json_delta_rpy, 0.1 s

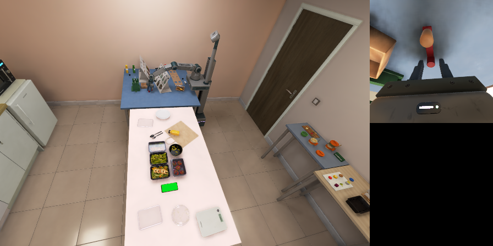R 788 95 28, 22 20 -96, -70 71 -1, 40. Base. Camera 875 2086 1430, -25 -65 -72, -97 22 13

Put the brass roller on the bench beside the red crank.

{"arm": {"position": {"x": -1.0, "y": -1.7, "z": 13.5}}}
